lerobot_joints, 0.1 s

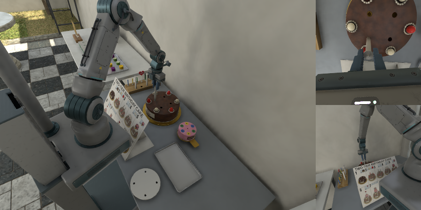R joints -24 38 -19 108 20 37 -2, 547 77 215, 1 0 -100, -10 -99 0, 21. Torso joints 608. Base. Camera -86 -489 882, 54 46 -70, 69 -72 6
{"j1.pos": -23.8, "j2.pos": 38.2, "j3.pos": -19.2, "j4.pos": 107.8, "j5.pos": 19.9, "j6.pos": 36.9, "j7.pos": -1.7, "grip.pos": 19, "t1.pos": 608.4, "forward.pos": 0.0, "left.pos": 0.0, "turn_left.pos": 0.0}

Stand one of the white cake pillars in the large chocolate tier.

{"j1.pos": -23.2, "j2.pos": 40.8, "j3.pos": -18.3, "j4.pos": 107.9, "j5.pos": 21.5, "j6.pos": 34.2, "j7.pos": -3.0, "grip.pos": 16, "t1.pos": 608.6, "forward.pos": 0.0, "left.pos": 0.0, "turn_left.pos": 0.0}
